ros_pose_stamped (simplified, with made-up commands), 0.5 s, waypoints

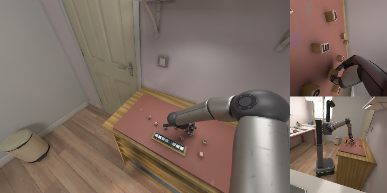R 457 -275 890, -37 -44 -82, 77 -64 0, 5, tips 13 26 104, 13 50 105, 5 37 55, -8 35 49. Base. Head 0 40. Camera 136 -2 1443, 76 0 -64, 0 -100 0
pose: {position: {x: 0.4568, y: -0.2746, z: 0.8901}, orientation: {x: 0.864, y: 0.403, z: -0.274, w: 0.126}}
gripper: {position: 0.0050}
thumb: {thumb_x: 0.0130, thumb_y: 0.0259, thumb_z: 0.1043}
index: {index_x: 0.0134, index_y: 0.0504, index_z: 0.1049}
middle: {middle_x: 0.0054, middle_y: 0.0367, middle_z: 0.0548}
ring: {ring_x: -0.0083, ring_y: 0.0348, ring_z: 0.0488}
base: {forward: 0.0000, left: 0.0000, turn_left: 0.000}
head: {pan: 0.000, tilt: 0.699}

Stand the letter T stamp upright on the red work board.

pose: {position: {x: 0.4601, y: -0.2703, z: 0.8868}, orientation: {x: 0.864, y: 0.403, z: -0.274, w: 0.125}}
gripper: {position: 0.0000}
thumb: {thumb_x: 0.0129, thumb_y: 0.0324, thumb_z: 0.1021}
index: {index_x: 0.0141, index_y: 0.0448, index_z: 0.1029}
middle: {middle_x: 0.0053, middle_y: 0.0367, middle_z: 0.0547}
ring: {ring_x: -0.0082, ring_y: 0.0343, ring_z: 0.0494}
base: {forward: 0.0001, left: 0.0000, turn_left: 0.000}
head: {pan: 0.001, tilt: 0.700}
